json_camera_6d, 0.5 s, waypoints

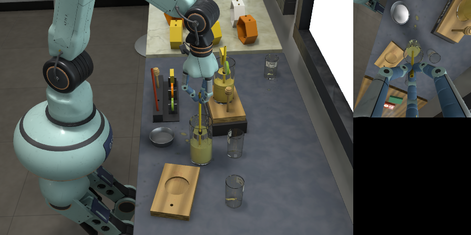R 66 -59 1258, 1 77 63, 100 -2 1, 4, tips 0 -9 146, 9 5 145, -9 5 146. Base. Camera 997, -4 -77 -63
{"arm": {"position": [0.066, -0.059, 1.258], "rotation": [-0.021, -0.634, 0.773, 1.000, -0.023, 0.008], "gripper": 0.004, "thumb": [0.000, -0.009, 0.146], "index": [0.009, 0.005, 0.145], "middle": [-0.009, 0.005, 0.146]}, "base": [0.000, 0.000, 0.000]}

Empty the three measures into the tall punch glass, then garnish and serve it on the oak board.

{"arm": {"position": [0.068, -0.028, 1.283], "rotation": [-0.021, -0.633, 0.774, 1.000, -0.024, 0.007], "gripper": 0.000, "thumb": [0.000, -0.004, 0.144], "index": [0.007, 0.003, 0.144], "middle": [-0.006, 0.002, 0.144]}, "base": [0.000, 0.000, 0.000]}
